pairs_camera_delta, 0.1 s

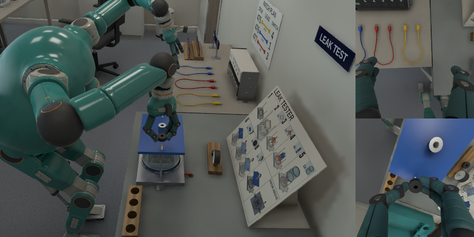R -51 53 911, -5 82 58, 86 -26 44, 20, tips 0 -19 145, 12 18 146, -12 19 146. L 5 -270 1334, 34 78 52, -6 57 -82, 126, tips 0 84 140, 12 -83 142, -12 -82 141. Base. Camera 775, 6 -81 -58

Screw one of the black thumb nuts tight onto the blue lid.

R: position x=+0 y=+5 z=+3 rotation rx=-0.1 ry=+0.0 rz=+0.0 grip=-15 thumb thumb_x=+0 thumb_y=+15 thumb_z=-5 index index_x=+0 index_y=-11 index_z=-4 middle middle_x=+0 middle_y=-11 middle_z=-4 | L: position x=+0 y=+0 z=+0 thumb thumb_x=+0 thumb_y=+0 thumb_z=+0 index index_x=+0 index_y=-1 index_z=-1 middle middle_x=+0 middle_y=+0 middle_z=+0
